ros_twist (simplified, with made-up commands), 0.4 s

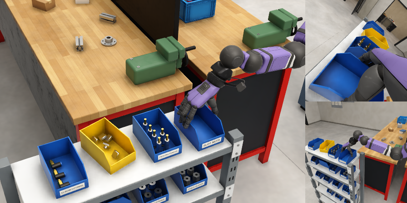R 705 99 1282, -1 4 -100, 100 -1 -1, 93, tips 15 -10 122, 22 105 119, 4 100 123, -12 104 119, -28 103 97. Base. Camera 1373 1003 2246, -37 -69 -62, -89 46 2

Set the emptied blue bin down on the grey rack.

twist: {linear: {x: 0.001, y: 0.000, z: 0.001}, angular: {x: 0.00, y: 0.00, z: 0.00}}
gripper: {position: 0.093}
thumb: {thumb_x: 0.005, thumb_y: -0.079, thumb_z: 0.000}
index: {index_x: 0.002, index_y: 0.072, index_z: -0.012}
middle: {middle_x: -0.002, middle_y: 0.034, middle_z: -0.002}
ring: {ring_x: 0.000, ring_y: 0.019, ring_z: -0.004}
little: {little_x: 0.000, little_y: 0.003, little_z: -0.003}
cmd_vel: {linear: {x: 0.000, y: 0.000}, angular: {z: 0.000}}
